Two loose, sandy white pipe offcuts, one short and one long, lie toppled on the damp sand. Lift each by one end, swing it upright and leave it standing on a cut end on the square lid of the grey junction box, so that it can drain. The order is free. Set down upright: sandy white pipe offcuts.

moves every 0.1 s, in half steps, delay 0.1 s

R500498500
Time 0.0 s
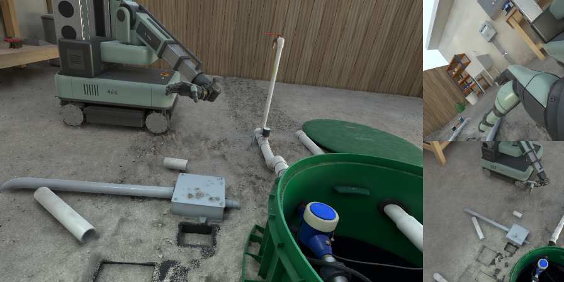C525 R480566495487511401405469509096t515488623i521606624m504606625r487607622e492560554

R502500493504502501500t500503501i500497501m500496500r500496500
R504502480510504503500t500507501i500493501m500493500r500493500
R505500466521506505500t500510501i500490501m500490500r500490500
R507492458532506508500t500506500i500495500m500490500r500495500
R504484456541504507500t500505500i500496500m500495500r500495500
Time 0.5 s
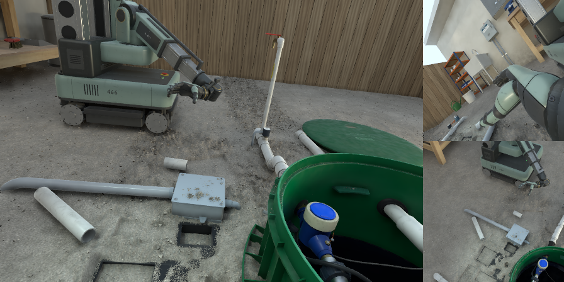C525 R480567491484519403406466509085t515497624i521596626m504597625r488598622e494559551

R503482461543502508500t500502500i500499500m500499500r500496500
R500484464544500510500t500511501i500493501m500498500
R503484467544498510500t500502500i500499500m500498500r500499500
R504486469544494510500t500504500i500499500r500499500
R505488471544492510500t500497499
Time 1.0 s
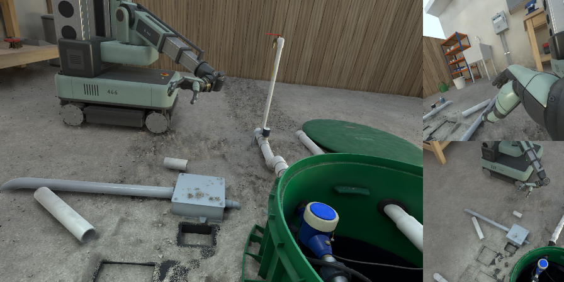C525 R481565483481549415409458497073t515504625i521592626m504592625r488594622e495546543

R505490471542490511500t500498500
R505492473541488509500
R505498473541488509500
R508502474542486511500
R510508475540482512500
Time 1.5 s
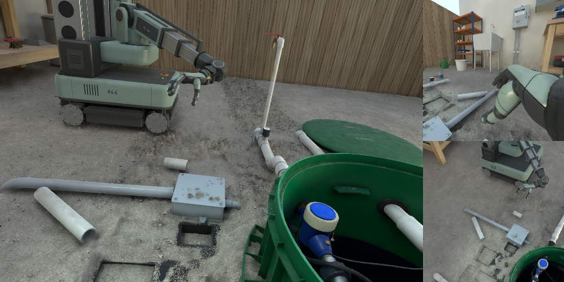C525 R482565477482572433414456475075t515502625i521592626m504592625r488593622e494535536

R509510476540480512500
R509516478537480510500
R511520477538480512500
R512526479538478512500
R514530478538476512500
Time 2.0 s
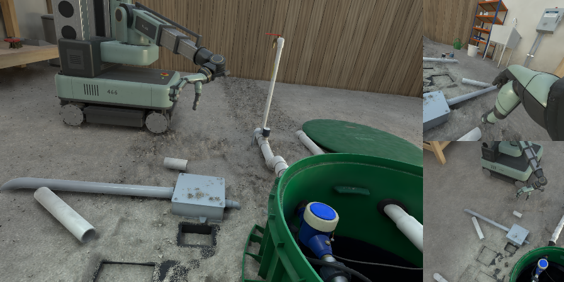C525 R485569473483588456423460450075t515502625i521592626m504592625r488593622e494530528

R512534479536476511500
R512538479536476511500
R512542481534474512500
R512546481534474512500
R512550481534472512500
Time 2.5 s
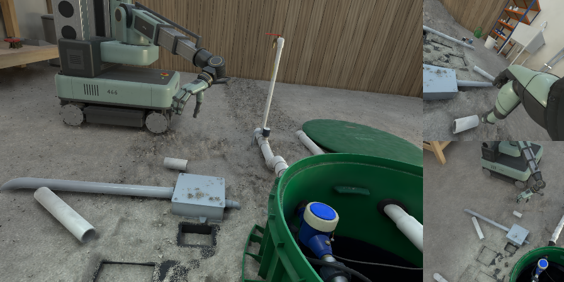C525 R487578469480595478438470427075t515502625i521592626m504592625r488593622e494531520

R512552481534472512500
R512554479534472512500
R512554479533470510500
R512554479530470509500
R511556482530468509500
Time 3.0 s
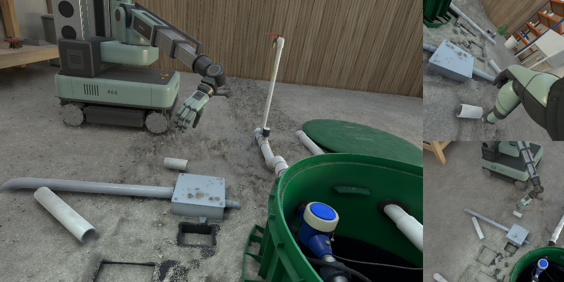C525 R490591465474597498458487410075t515502625i521592626m504592625r488593622e495537511

R508558480530468509500
R508562480530466509500
R506564481528470507500
R504566482523472507500
R500558487518478504500
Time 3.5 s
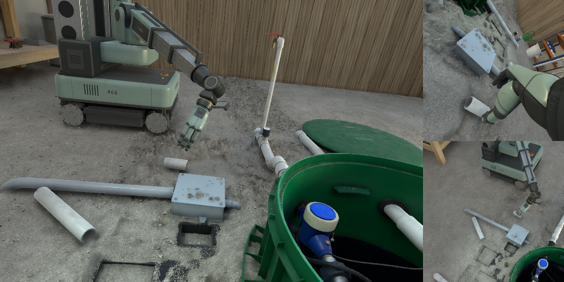C525 R492603462467594512480505402075t515502625i521592626m504592625r488593622e495545501

R499548490514484504500
R496534495510492503500
R497522497
hold
R498502501
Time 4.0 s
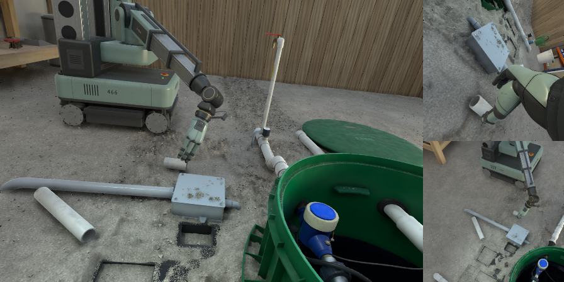C525 R491614460462591518491515402075t515502625i521592626m504592625r488593622e494553496

hold
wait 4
R500496500
R500494500
hold
hold
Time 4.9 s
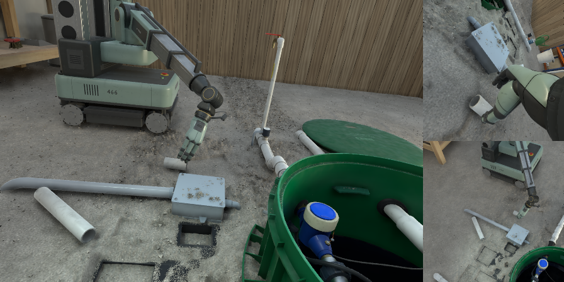C525 R491614460462591518490515402075t515502625i521592626m504592625r488593622e494553496

hold
R493512504501500497500t500501500m500498500r500498500
R486528509t500504500i500497500m500495500r500495500
R477550514501500497500m500495500r500495500
R474560515501500497500t500504500i500497500m500495500r500495500
R473560514t500504500i500497500m500495500r500495500
